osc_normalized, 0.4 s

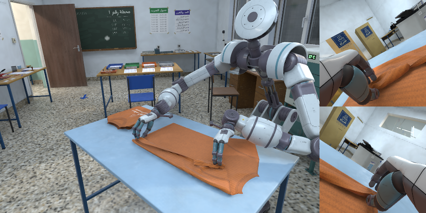R 865 -178 37, 51 12 -85, 82 22 53, 23, tips 21 36 153, 30 80 154, 6 79 154. L 640 266 37, 36 28 -89, -72 -52 -46, 23, tips 21 -36 153, 30 -79 155, 6 -79 155. Base. Camera 1302 953 666, -43 -84 -34, -88 47 -4

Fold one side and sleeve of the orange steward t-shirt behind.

[0.001, 0.027, 0.007, -0.019, 0.074, 0.000, 0.37, 0.000, -0.045, 0.000, 0.000, 0.044, 0.000, 0.000, 0.051, 0.000, 0.029, -0.009, 0.011, -0.049, 0.052, 0.014, 0.38, -0.002, 0.042, -0.001, 0.000, -0.043, 0.000, -0.001, -0.046, 0.001, 0.000, 0.000, 0.000]
